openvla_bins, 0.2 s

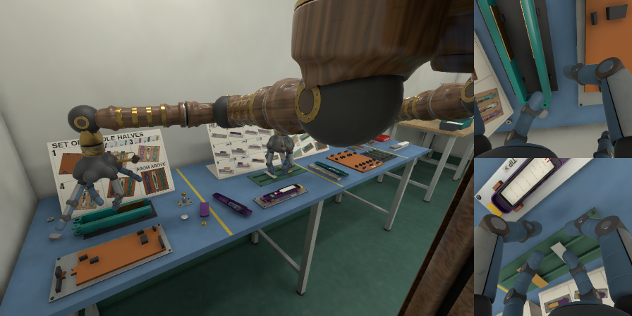R 202 57 1043, -1 92 39, -64 -30 71, 51, tips 0 -35 179, 36 0 179, 0 35 179, -36 0 179. L -435 151 717, -2 92 39, 93 15 -32, 47, tips 0 34 179, 146 0 157, 0 -33 179, -144 0 159. Base. Camera 1339, 2 -92 -39

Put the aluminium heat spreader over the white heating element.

123 120 151 129 73 105 67 128 128 128 128 128 128 128 128 128 128 128 128 128 128 128 128 128 128 62 128 128 128 128 128 128 128 128 128 128 128 128 128 128 128
